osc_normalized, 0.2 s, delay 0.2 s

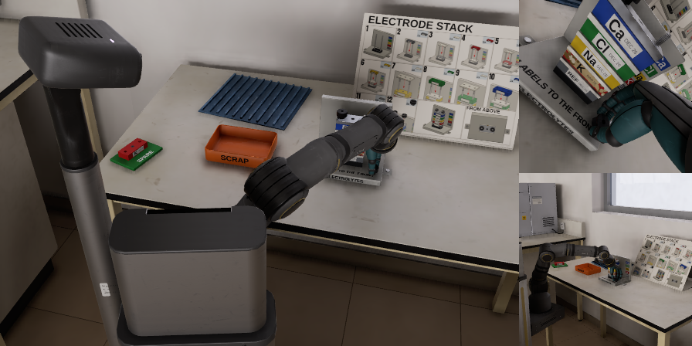R 338 -377 36, 0 0 -100, 96 -29 0, 18, tips 13 25 104, 18 55 105, 4 56 105. Base. Camera -731 -79 843, 79 -2 -61, -4 -100 -1

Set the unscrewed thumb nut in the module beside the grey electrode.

[-0.001, 0.003, -0.002, 0.000, 0.000, 0.000, 0.46, -0.002, -0.008, 0.003, 0.001, 0.010, 0.003, 0.000, 0.009, 0.002, 0.000, 0.000, 0.000]
